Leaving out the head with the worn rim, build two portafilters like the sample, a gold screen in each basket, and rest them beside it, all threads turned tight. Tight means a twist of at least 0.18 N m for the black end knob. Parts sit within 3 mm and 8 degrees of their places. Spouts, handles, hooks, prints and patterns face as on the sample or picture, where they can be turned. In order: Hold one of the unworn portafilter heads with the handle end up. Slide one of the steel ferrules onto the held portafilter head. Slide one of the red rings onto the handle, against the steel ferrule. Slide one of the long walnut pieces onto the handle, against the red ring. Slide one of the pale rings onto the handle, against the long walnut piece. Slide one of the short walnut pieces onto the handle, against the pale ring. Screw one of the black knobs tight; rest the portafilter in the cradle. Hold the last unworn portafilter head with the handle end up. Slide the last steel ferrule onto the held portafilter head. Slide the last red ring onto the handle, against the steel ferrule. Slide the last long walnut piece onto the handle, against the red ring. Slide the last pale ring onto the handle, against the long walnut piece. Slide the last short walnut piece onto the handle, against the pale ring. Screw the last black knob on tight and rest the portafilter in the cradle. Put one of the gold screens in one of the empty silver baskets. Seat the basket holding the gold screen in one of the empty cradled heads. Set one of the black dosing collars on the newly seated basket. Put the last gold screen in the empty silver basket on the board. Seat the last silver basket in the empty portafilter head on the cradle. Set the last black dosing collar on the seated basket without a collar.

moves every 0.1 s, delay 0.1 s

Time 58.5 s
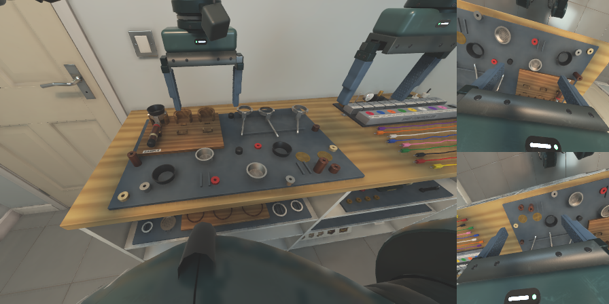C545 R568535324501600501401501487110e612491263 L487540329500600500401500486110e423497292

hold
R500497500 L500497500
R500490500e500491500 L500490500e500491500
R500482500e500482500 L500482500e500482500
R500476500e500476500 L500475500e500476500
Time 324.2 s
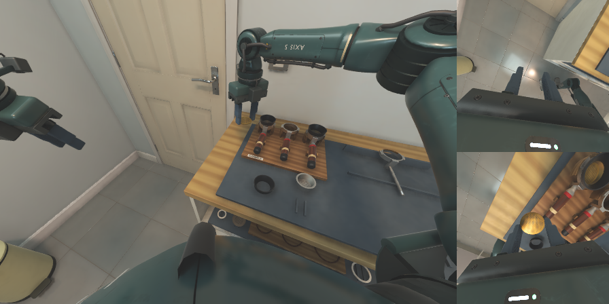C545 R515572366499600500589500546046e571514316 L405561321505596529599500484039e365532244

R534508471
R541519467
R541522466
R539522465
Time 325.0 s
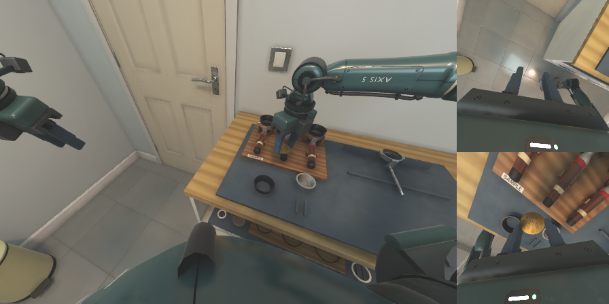C545 R543584341499600500589501546046e605518300 L405561321505596529599500483039e365532244

R539522466
R538521468
R535519470
R527515477500500499500
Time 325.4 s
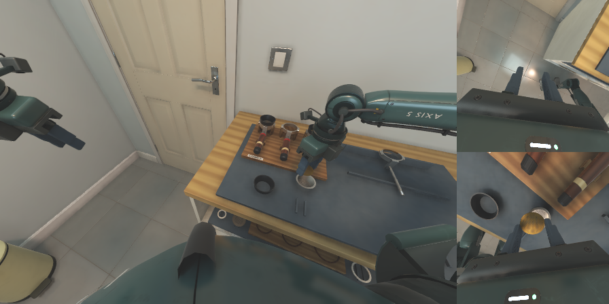C545 R561594325499600500589501546046e620526284 L405561321505596529599500484039e365532244

R518511484
R509505492
hold
hold
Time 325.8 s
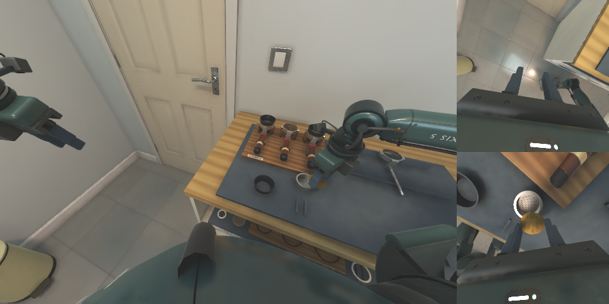C545 R567598319500600500589500546046e626533274 L405561321505596529599500484039e365532244

R500500501
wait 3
R500501500
hold
hold
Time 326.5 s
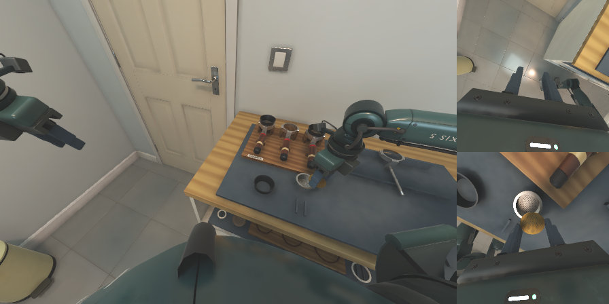C545 R567598319500600500589500546046e626533274 L405561321505596529599500484039e365532244

hold
R494505508
R489510515500499500500
R489513515
R493513510
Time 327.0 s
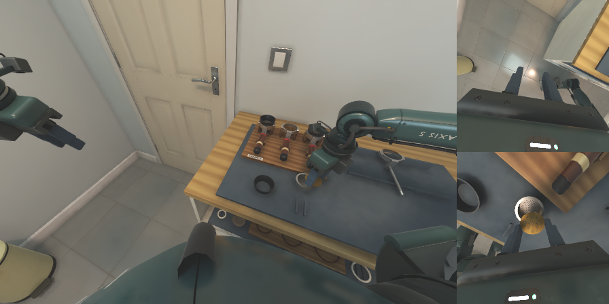C545 R565600322500600500589500547046e624531278 L405561321505596529599500484039e365532244

R497511504
R499508501500500501527
hold
hold
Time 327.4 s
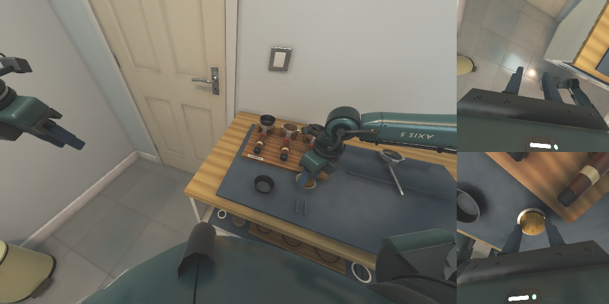C545 R563604325500600500588500547046e622531282 L405561321505596529599500484039e365532244

hold
R500500500
hold
hold
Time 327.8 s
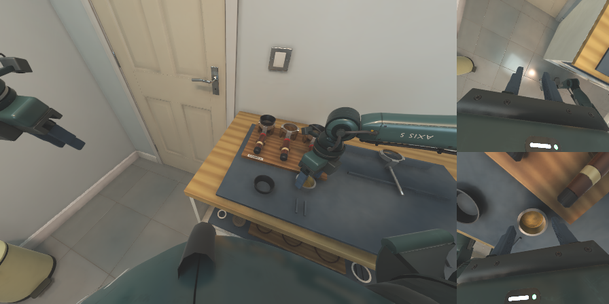C545 R563605325500600500588500547073e622531282 L405561321505596529599500484039e365532244

hold
R499503501
R499505503500500500460
R499505503500500500460
R500502501500500500460
R500500500500500500460
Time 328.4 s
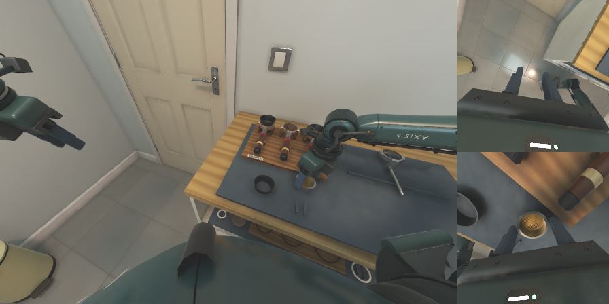C545 R563606326500600500588500547063e621531283 L405561321505596529599500484039e365532244

R500500500500500500490
R500500500500500500490
R500500500500500500490
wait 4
R500488500
R500475501
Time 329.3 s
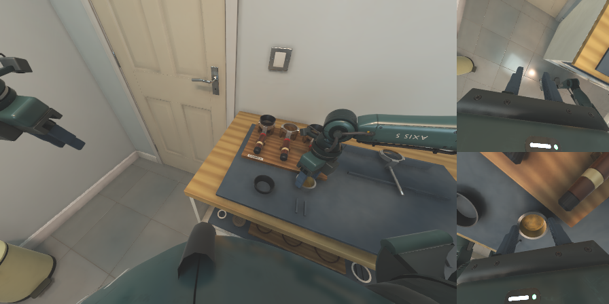C545 R563606326500600500588500547061e621531283 L405561321505596529599500484039e365532244

R501462508
R502457518500499500500
R502462532500498500500e490483512
R503472542500497499500e484482520
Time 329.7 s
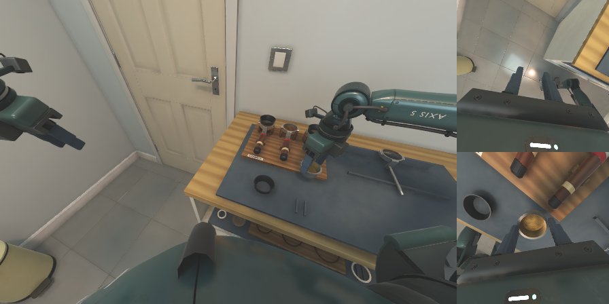C545 R564590331499600500588501548061e621528282 L405561321505596529599500484039e365532244

R504481549500497499500e481486524
R505485551501497500500e479489525
R505487552501497500500
R505488552501497500500
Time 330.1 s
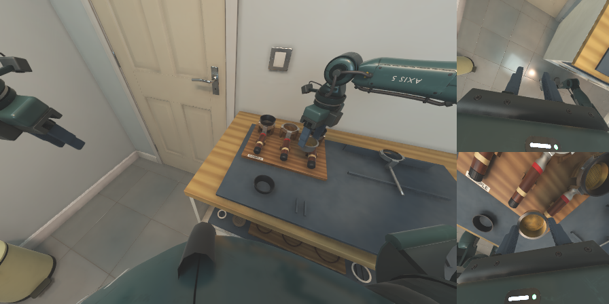C545 R566582351500600500586500551061e614522292 L405561321505596529599500484039e365532244

R504488552501497500500
R504490552501497500500
R504497548501497500500
R504507541
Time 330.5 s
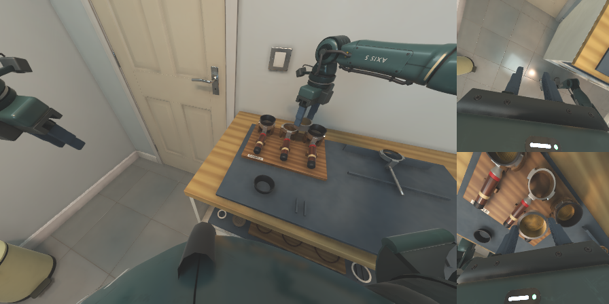C545 R568578373500600500583500555061e602520303 L405561321505596529599500484039e365532244

R503514529501499500500
R502515516
R502510507
hold
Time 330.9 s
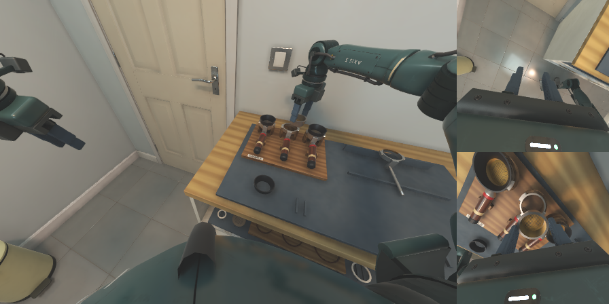C545 R569582383500600500583500556061e592524311 L405561321505596529599500484039e365532244

R500501500
hold
R500501501
R497506507499499500500
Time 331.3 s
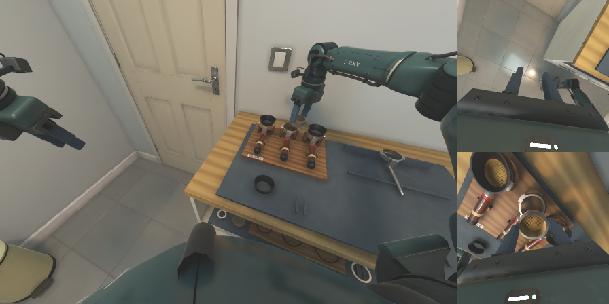C545 R569583383500600501583499556061e592524311 L405561321505596529599500484039e365532244

R492512512
R492515511
R496514507
R499511503
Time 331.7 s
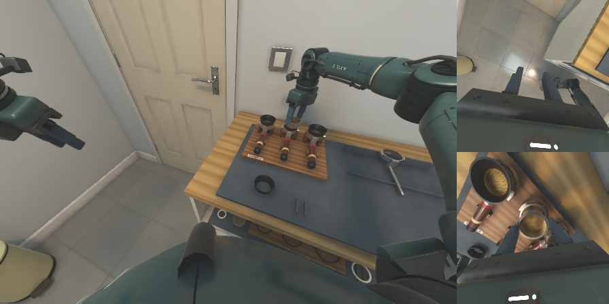C545 R567588387500600500582500557061e586527315 L405561321505596529599500484039e365532244

R499508501500500500510
R500504501500500500507
R500501500
hold
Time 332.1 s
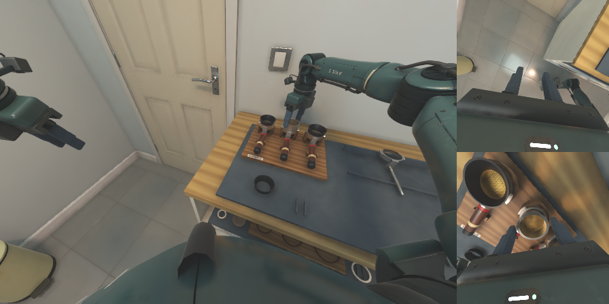C545 R567591388500600500582500557068e585529315 L405561321505596529599500484039e365532244

R500499500
R500496500
R500494500500500500478
R500494500
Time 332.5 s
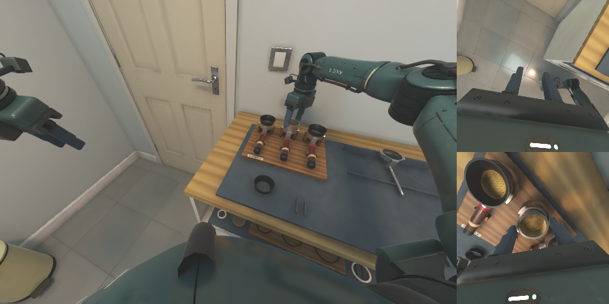C545 R567590388500600500582500557063e585529315 L405561321505596529599500484039e365532244

hold
hold
hold
hold
R498500499499500500522
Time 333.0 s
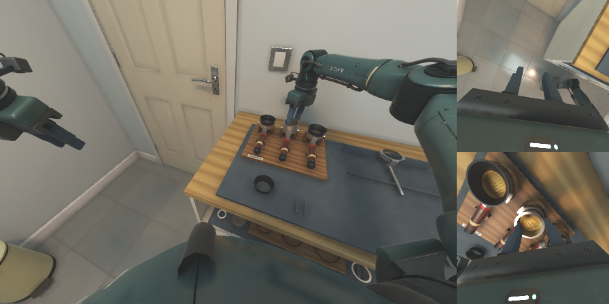C545 R567589388500600500582500557046e585528315 L405561321505596529599500484039e365532244

hold
hold
R500501500
hold
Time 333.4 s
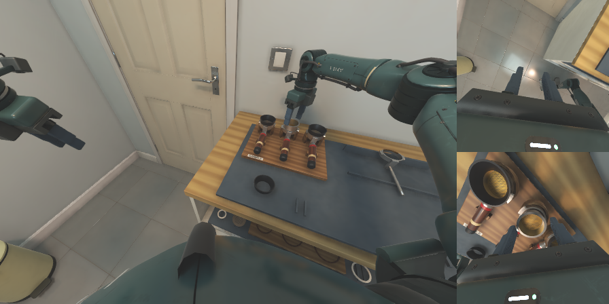C545 R567589388500600499582500557068e585528316 L405561321505596529599500484039e365532244

hold
hold
R500499500
R500498500
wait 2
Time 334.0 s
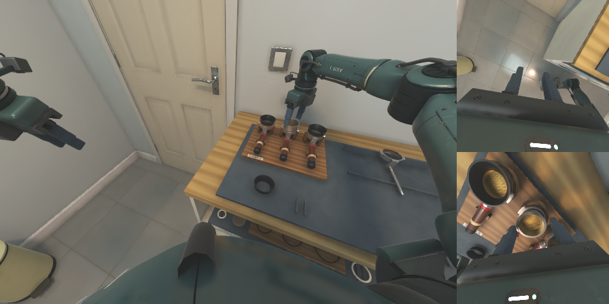C545 R567588388500600499582500557068e584528316 L405561321505596529599500484039e365532244

hold
R500499498501500500500
R500499497
hold
R500499500
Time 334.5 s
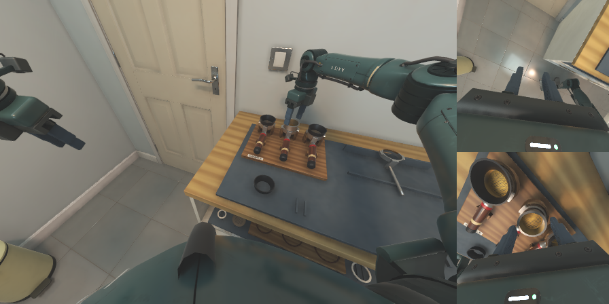C545 R567588387500600500582500557068e586528315 L405561321505596529599500484039e365532244

hold
R500500500500500500478
hold
hold
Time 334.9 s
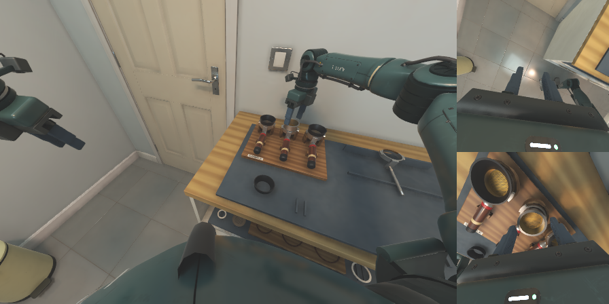C545 R567588387500600500582500557065e586527315 L405561321505596529599500484039e365532244

R500500500
hold
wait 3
R500501500
R500503500
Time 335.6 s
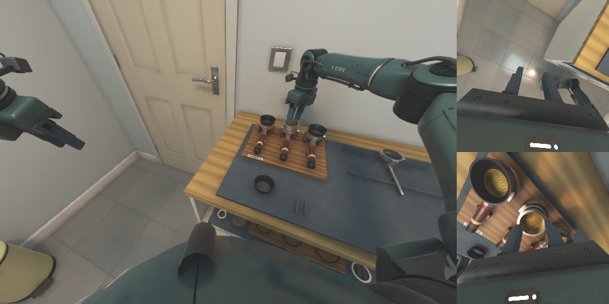C545 R567588387500600500582500557046e586528315 L405561321505596529599500484039e365532244

R500506500
R500506500
R500506500
R500508500500500500500
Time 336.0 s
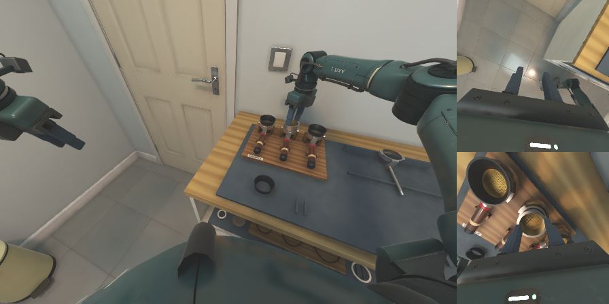C545 R567589387501600500582499557046e586528315 L405561321505596529599500484039e365532244

R499509499
R499512499
R499513499
R500513499
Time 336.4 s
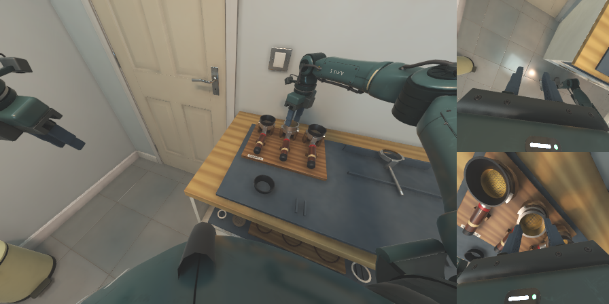C545 R567591388501600501582499557046e586529315 L405561321505595529599500484039e365532245

R500513499
R499513499
R499513499
R499513499
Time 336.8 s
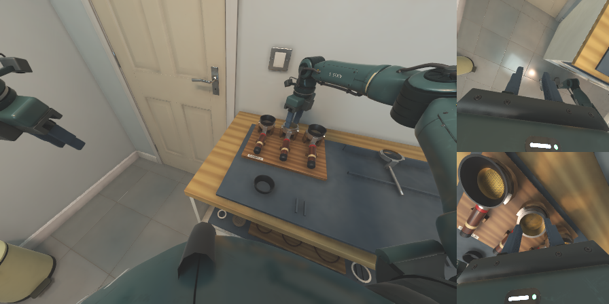C545 R567593388500600501582499557046e586530315 L405561321505595529599500484039e365532245

R499513499
R499514499
R499514499e498502501
R499514499
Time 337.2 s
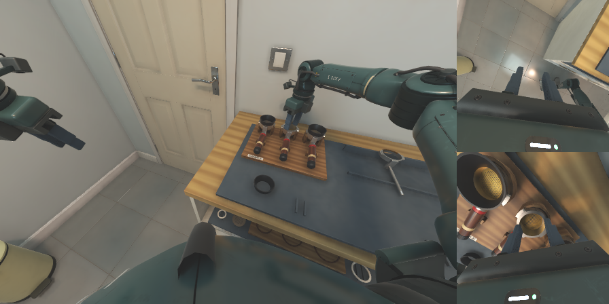C545 R567595388500600501582499557046e586531315 L405561321505595529599500484039e365532245

R499515499
R499517499
R499520499
R500502501
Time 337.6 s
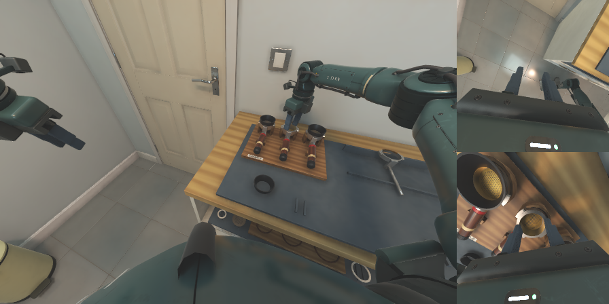C545 R567595388500600502582499557046e586530316 L405561321505595530599500484039e365532245

R500502500499500500500
hold
R500502499
hold
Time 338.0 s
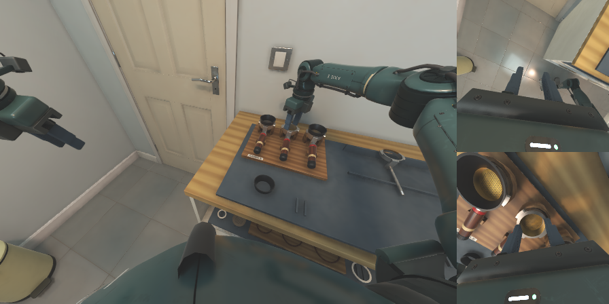C545 R567595388501600501582499557046e586530315 L405561321505596529599500484039e365532245

hold
R500502499
R500502500
R501502501
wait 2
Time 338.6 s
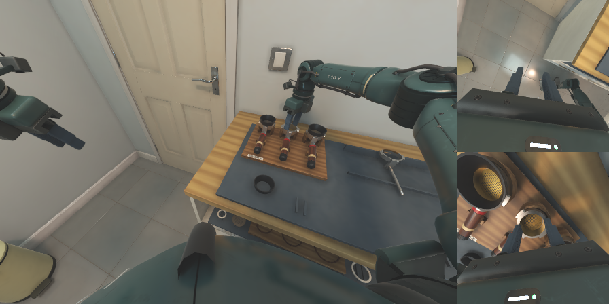C545 R567595388500600501582499557046e586530315 L405561321505595529599500484039e365532245

hold
R501503502
hold
R501503502
R501503502
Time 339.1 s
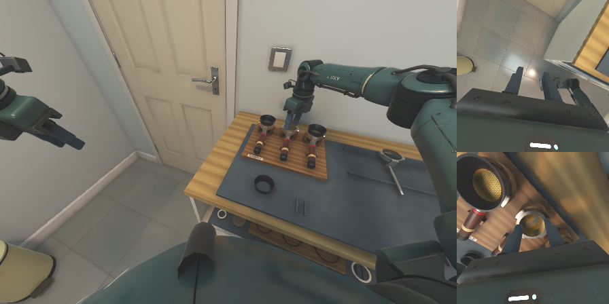C545 R567595388501600501582499557046e585530316 L405561321505595529599500484039e365532245

R501503502
hold
hold
R499491497
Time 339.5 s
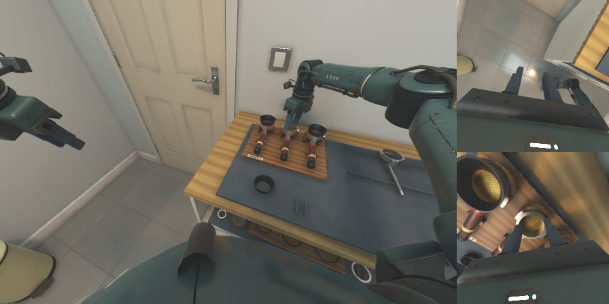C545 R567595389501600501582499557046e585531316 L405561321505595529599500484039e365532245

R496481492500500500535
R487482476500501500500
R478493460499502500500
R473501451499503500500
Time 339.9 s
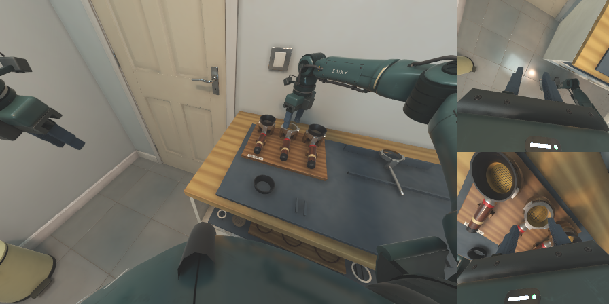C545 R563590382501600501583499556064e589527313 L405561321505596529599500484039e365532244

R472503449499503500500
R471502449500503500500
R471502449500503500500e513491488
R471502449499503500500
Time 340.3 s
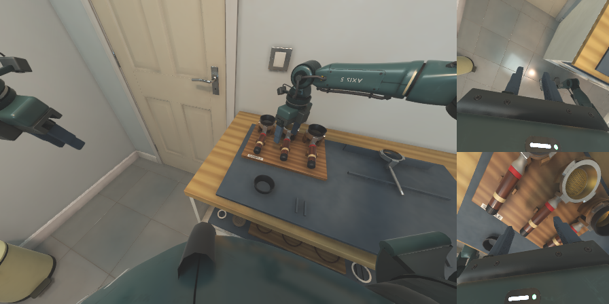C545 R551591361500600501585499553081e599523306 L405561321505596529599500484039e365532244

R472503448499503500500
R472503449499503500500
R471503450
R472508453499502500500
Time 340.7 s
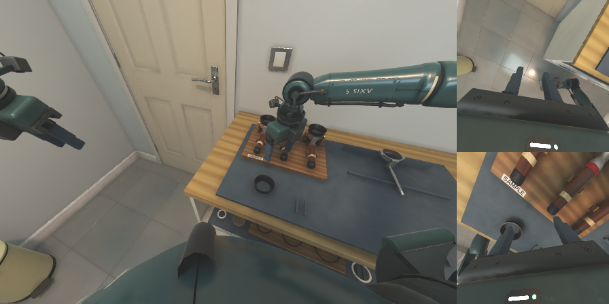C545 R539592340500600500587499549081e602520303 L405561321505596529599500484039e365532244

R476514458499503500500e490498507
R484519470e492500507
R491518483
R496512493
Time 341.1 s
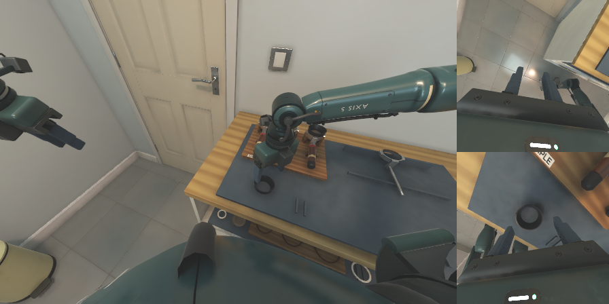C545 R530598325500600500588500547081e599520305 L405561321505596529599500484039e365532244

R498505498
hold
hold
R499507502
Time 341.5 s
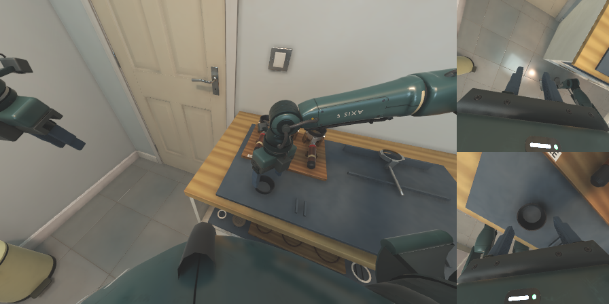C545 R529600324500600500588500547081e598521306 L405561321505596529599500484039e365532244

R497514503501501501500
R498517502
R499515501
R500512500
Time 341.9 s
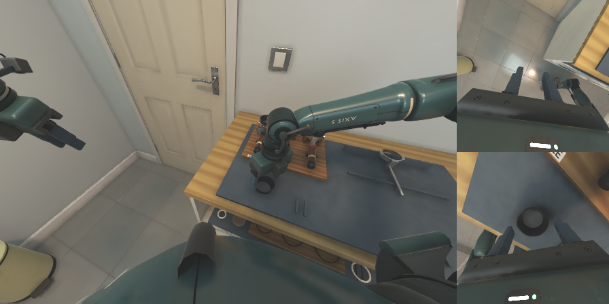C545 R528605324499600500589500546081e597523308 L405561321505596529599500484039e365532244

R500509500
R500505500
hold
hold
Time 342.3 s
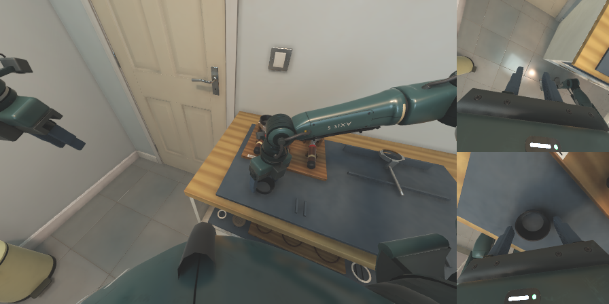C545 R528608324499600500589500546081e596525309 L405561321505596529599500484039e365532244

R500500500500500500460
R500500500500500500460
R500500500500500500460
R500500500500500500460
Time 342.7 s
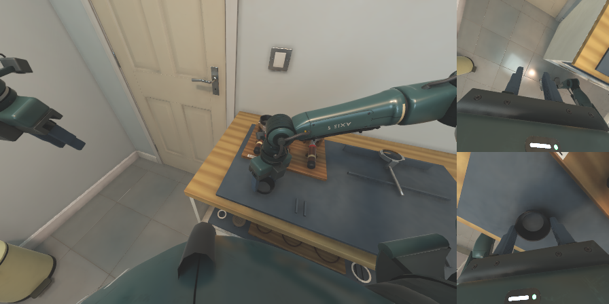C545 R528609324499600500589500546068e596525309 L405561321505596529599500484039e365532244

R500500500500500500490
R500500500500500500490
R500500500500500500490
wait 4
R500489500
R501476502
R505464508
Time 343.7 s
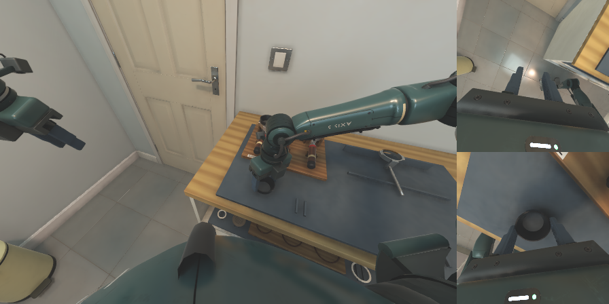C545 R528607324499600500589500546066e597525308 L405561321505596529599500484039e365532244

R510460515e509483488
R518467526
R524478535
R528488541
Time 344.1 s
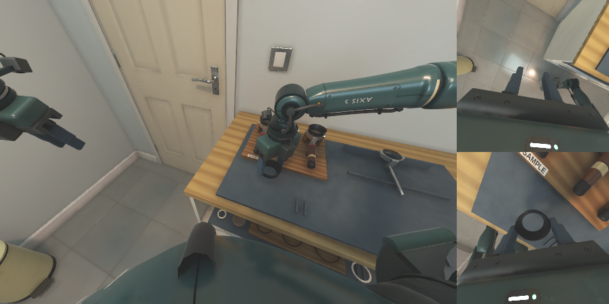C545 R533592331499600501589500546066e601519304 L405561321505596529599500484039e365532244

R528494543
R528496543
R529496543
R529496543
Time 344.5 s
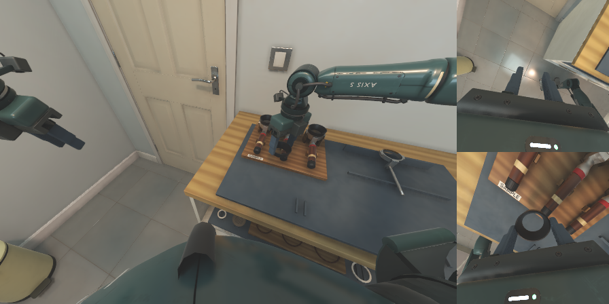C545 R545588348499600500589501546066e603520302 L405561321505596529599500484039e365532244

R529496543e492501507
R528496543500499500500e488501510
R528495543e485502512
R526497540
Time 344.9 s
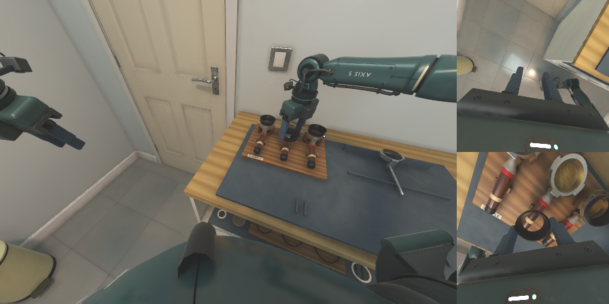C545 R557587366500600500589501546066e600522305 L405561321505595529599500484039e365532244

R524497535
R518497527
R512498519
R505499510
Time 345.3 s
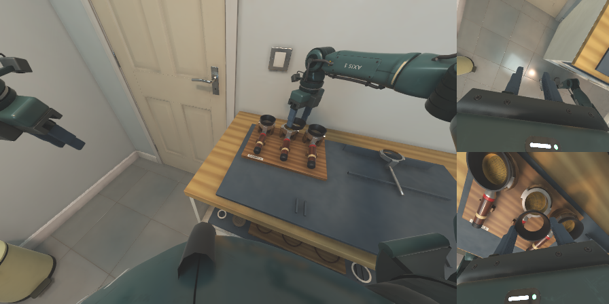C545 R568585380500600499588501547066e593524310 L405561321505596529599500484039e365532244

hold
hold
R500500500
R500501501
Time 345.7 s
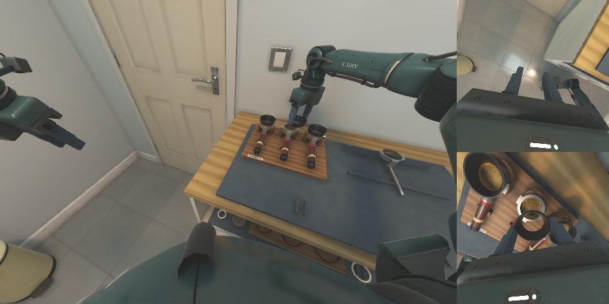C545 R569585383500600500588500547066e591524312 L405561321505596529599500484039e365532244

R497505508500501500500
R493509514
R493512513
R496512507
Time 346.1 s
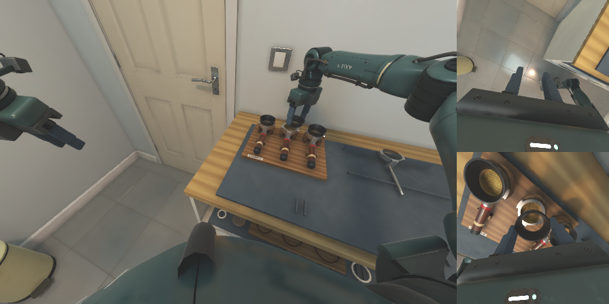C545 R568587386500600500589500546066e587526314 L405561321505596529599500484039e365532244

R499510503
R500508501
R500507500
R500506500
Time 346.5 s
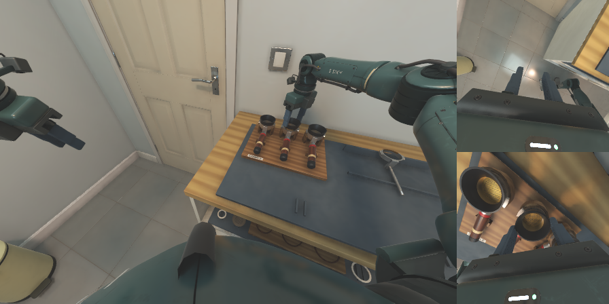C545 R567591388500600500589500546066e585529315 L405561321505596529599500484039e365532244

hold
hold
hold
hold
R500500500500500500513
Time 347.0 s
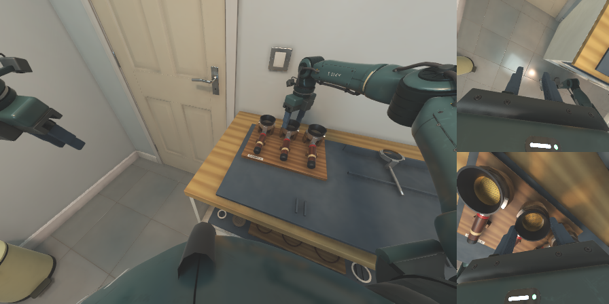C545 R567593388500600500589500546066e585529316 L405561321505596529599500484039e365532244

hold
hold
hold
R500498500
